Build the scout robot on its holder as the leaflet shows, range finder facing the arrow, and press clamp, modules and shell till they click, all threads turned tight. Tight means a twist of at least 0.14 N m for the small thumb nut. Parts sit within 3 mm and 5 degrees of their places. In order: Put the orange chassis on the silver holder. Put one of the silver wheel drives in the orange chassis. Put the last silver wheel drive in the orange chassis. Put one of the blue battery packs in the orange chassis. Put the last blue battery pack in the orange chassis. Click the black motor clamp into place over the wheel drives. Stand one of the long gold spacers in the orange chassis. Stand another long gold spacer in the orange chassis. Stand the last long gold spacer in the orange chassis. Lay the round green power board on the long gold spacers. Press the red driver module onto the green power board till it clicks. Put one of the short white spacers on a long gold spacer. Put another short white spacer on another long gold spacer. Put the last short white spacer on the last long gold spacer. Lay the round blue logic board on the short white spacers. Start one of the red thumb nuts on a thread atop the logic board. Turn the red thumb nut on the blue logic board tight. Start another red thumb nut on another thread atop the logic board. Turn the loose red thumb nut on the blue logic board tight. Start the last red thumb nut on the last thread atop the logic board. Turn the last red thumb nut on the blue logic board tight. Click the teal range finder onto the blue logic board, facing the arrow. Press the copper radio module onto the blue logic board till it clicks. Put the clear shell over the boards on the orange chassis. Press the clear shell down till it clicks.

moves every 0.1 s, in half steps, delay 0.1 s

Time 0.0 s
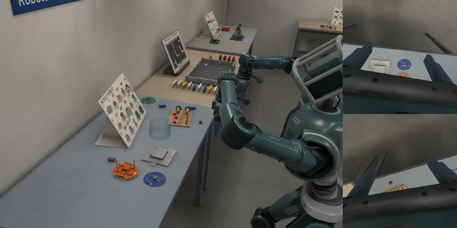C528 R596672619500600500457500410110e664630648 L558663532500600501456500410110e556621458

hold
B503499501
B510497502
B521495504
B532492506
B543489508
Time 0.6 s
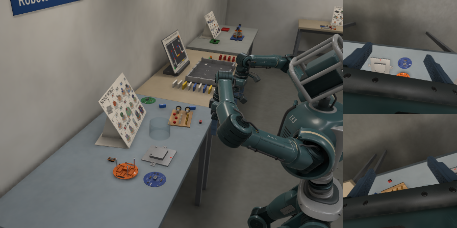C528 R590672623500600500458500409110e657630653 L552662536500600501457500410110e550621462

B550487510
B557485512
B562484513
B566483513
B567483513
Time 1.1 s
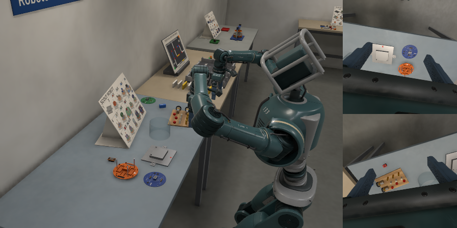C528 R561672640500600500462500408110e627630673 L527662552500600501461500408110e529621477

B567483513
B565484513
B561485512
B555486511
B548487510
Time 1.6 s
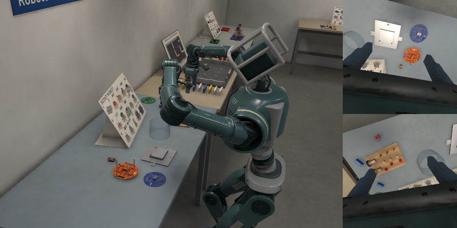C528 R529672657500600500466500406110e594630693 L498663567500600500465500406110e504621493

B540489508
B530492506
B520495504
B510498502
hold
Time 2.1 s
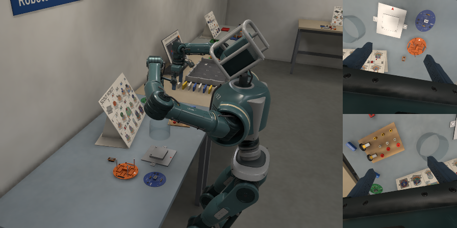C528 R514672664500600500468500405110e579630701 L486663574500600500467500406110e493621499

hold
hold
hold
hold
R513514513500510500500 L492514494500488500460
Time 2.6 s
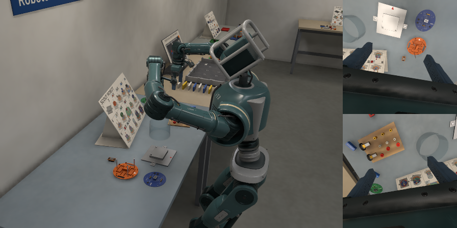C528 R515672664500600500468500405110e579630701 L486663574500600500467500406110e493621499

R526528530500522500500 L483530486500476500460
R538546548500536500500 L473548479500460500460
R545556558500544500500 L465560474500450500460
R553562565500550500500 L458572469500440500460
R556564567500550500500 L454576464500436500460e502526472
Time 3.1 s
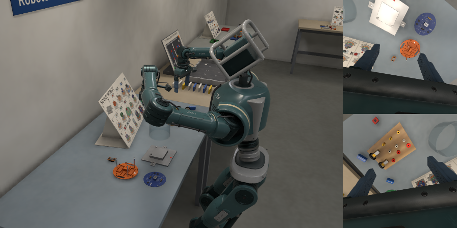C528 R525684676500600500439500420110e593639706 L479676568500600500504500400073e493627494

R554562566500548500500 L453580463500434500467
R550560561500546500500 L453580463500432500500
R541546547501536498500 L453580466500432500500
R530532535501526498500 L452580465500432500500
R514516519500514500500 L452580465500434500500
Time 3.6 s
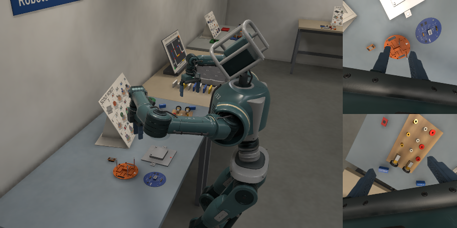C528 R536697690500600500415500447110e610649706 L466697559500600500561500421040e493636488

L453578463499434502500
L458572466499440502500e497520498
L463562472500448500500e498520496
L472546481500460500500e496516502
L480534484500472500500e497514501
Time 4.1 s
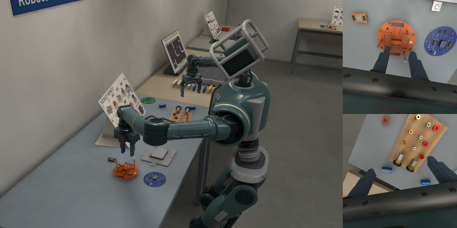C528 R537698691500600500414500449110e610650706 L455714551501600500592499461040e492642487

L490516493499486502500
L497504498
hold
hold
L498514503502502501500
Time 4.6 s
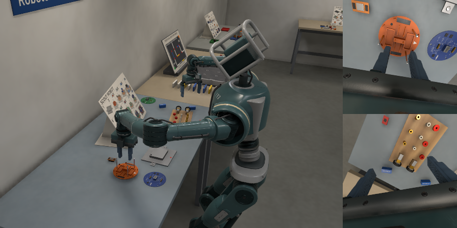C528 R537698691500600500414500449110e610649706 L454717550500600500594500467040e491643487

L497528505
L499534504
L499532502
L500532500
L500532500
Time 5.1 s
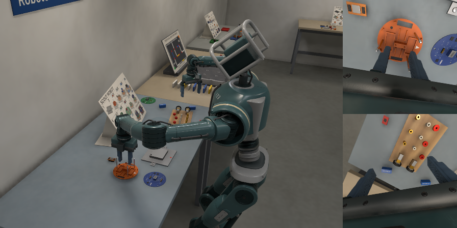C528 R537698691500600500414500449110e610649706 L454724551500600500594501466040e490646488

L500532500
L500532500
L500530500
L500528500
L500518500
